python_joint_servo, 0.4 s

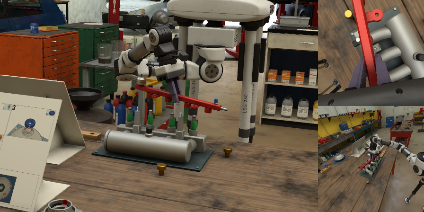R joints 62 88 -62 110 -72 99 -21, 689 -7 193, 8 34 -94, 96 -28 -2, 18. Torso joints 628. Base. Camera 2263 427 575, -92 -29 -24, -31 95 4
arm.servo_j([1.074, 1.533, -1.074, 1.915, -1.265, 1.725, -0.364])
arm.gripper.move(0.018)
torso.move(0.628)
base.move(0.000, 0.000, 0.000)

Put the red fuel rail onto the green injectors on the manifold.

arm.servo_j([1.183, 1.474, -1.081, 1.846, -1.198, 1.791, -0.796])
arm.gripper.move(0.000)
torso.move(0.629)
